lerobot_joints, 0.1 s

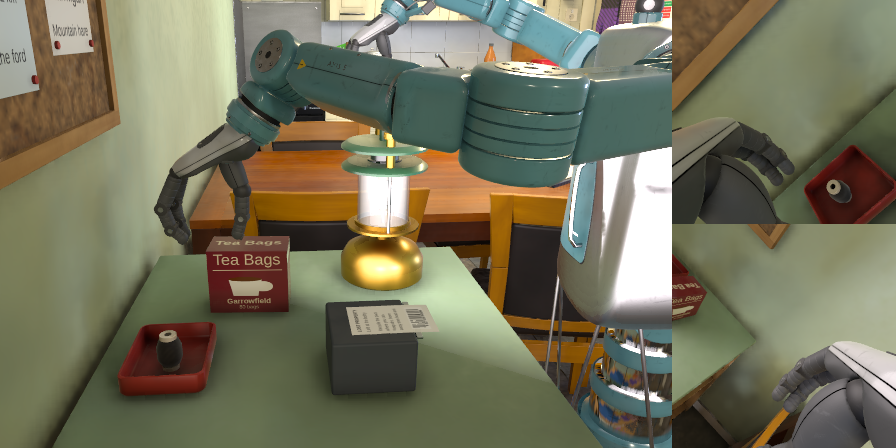R joints 131 57 -102 98 99 -67 17, 546 -263 344, 0 0 -100, 91 42 0, 44, tips 15 17 125, 24 76 125, 7 76 126. L joints 97 54 -82 88 59 -74 55, 626 352 207, 0 0 -100, -95 -31 0, 52, tips 15 -13 124, 24 -80 126, 6 -80 126. Torso joints 275. Base. Camera 312 959 441, 23 -92 -32, -97 -24 0
{"right_j1.pos": 130.8, "right_j2.pos": 56.9, "right_j3.pos": -101.7, "right_j4.pos": 97.7, "right_j5.pos": 98.9, "right_j6.pos": -67.5, "right_j7.pos": 17.0, "right_grip.pos": 46, "right_thumb_x.pos": 14.7, "right_thumb_y.pos": 17.3, "right_thumb_z.pos": 124.6, "right_index_x.pos": 24.1, "right_index_y.pos": 76.5, "right_index_z.pos": 125.4, "right_middle_x.pos": 6.6, "right_middle_y.pos": 76.4, "right_middle_z.pos": 125.6, "left_j1.pos": 96.9, "left_j2.pos": 53.5, "left_j3.pos": -81.9, "left_j4.pos": 87.9, "left_j5.pos": 58.9, "left_j6.pos": -73.9, "left_j7.pos": 54.9, "left_grip.pos": 54, "left_thumb_x.pos": 15.0, "left_thumb_y.pos": -13.1, "left_thumb_z.pos": 124.5, "left_index_x.pos": 23.7, "left_index_y.pos": -80.3, "left_index_z.pos": 125.6, "left_middle_x.pos": 6.4, "left_middle_y.pos": -80.0, "left_middle_z.pos": 125.6, "t1.pos": 275.4, "forward.pos": 0.0, "left.pos": 0.0, "turn_left.pos": 0.0}

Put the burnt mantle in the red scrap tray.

{"done": true}
